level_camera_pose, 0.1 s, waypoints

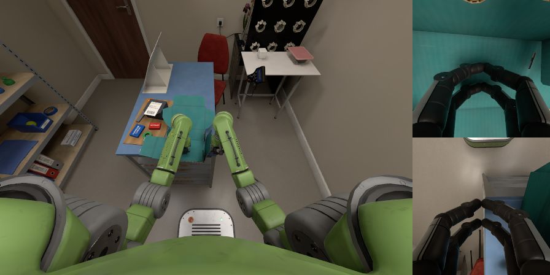R 70 696 362, 0 100 0, -100 0 0, 0, tips 19 -6 147, 18 8 147, -18 7 148, -18 -7 147. L -142 719 374, -14 99 1, -99 -14 1, 0, tips 18 8 144, 18 -2 142, -18 -4 142, -18 5 144. Base. Head 0 57. Camera 1574, 0 84 54, 100 0 0
R517674341500600500400500500000t500500500i500500500m500500500r500500500 L464680343486599501401486501000t500500500i500500500m500500500r500500500 B500500500 E500500

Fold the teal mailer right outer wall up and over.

R517675340500600501400500500000t500515491i500478487m500476486r500523486 L464680343486599500401486501009t500506503i500492505m500490504r500505503 E498500
